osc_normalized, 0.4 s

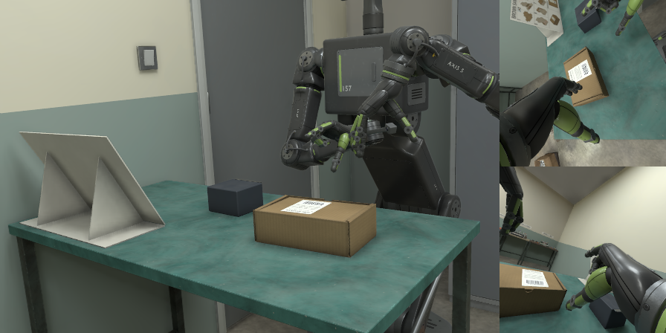R 381 69 174, 83 3 -55, 54 -25 80, 72, tips 15 -13 123, 15 106 123, 6 44 74, -10 40 66, -21 39 60. L 445 299 217, -2 29 -96, -43 86 27, 96, tips 15 12 123, 21 -106 124, 4 -106 126, -12 -107 121, -28 -104 102. Base. Camera 1404 885 399, -67 -72 -19, -72 69 -6

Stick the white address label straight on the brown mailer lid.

done
